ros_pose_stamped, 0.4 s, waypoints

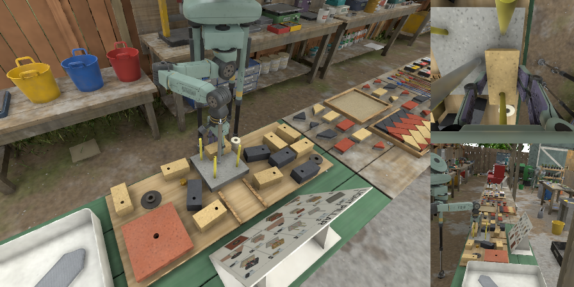R 692 -92 86, 0 -1 -100, -91 -42 0, 58. Base. Camera 1303 -182 715, -70 9 -70, 12 99 1
pose: {position: {x: 0.6918, y: -0.0921, z: 0.0857}, orientation: {x: 0.843, y: -0.538, z: 0.003, w: 0.002}}
gripper: {position: 0.0582}
base: {forward: 0.0000, left: 0.0000, turn_left: 0.000}

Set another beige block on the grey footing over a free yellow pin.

pose: {position: {x: 0.6919, y: -0.0920, z: 0.0940}, orientation: {x: 0.843, y: -0.538, z: 0.003, w: 0.002}}
gripper: {position: 0.0689}
base: {forward: 0.0001, left: -0.0001, turn_left: 0.000}
